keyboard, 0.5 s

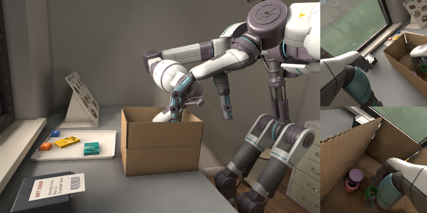R 47 341 714, 12 99 4, -96 13 -27, 35, tips 23 27 154, 30 83 154, 6 82 155. L 121 132 490, -1 100 1, 100 1 6, 119, tips 21 14 152, 30 -130 154, 6 -130 155. Base. Camera 1177, 2 25 97, 100 -7 0

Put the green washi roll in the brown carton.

R> r2 z2 thumb 0 -11 2 index 0 6 1 middle 0 7 1
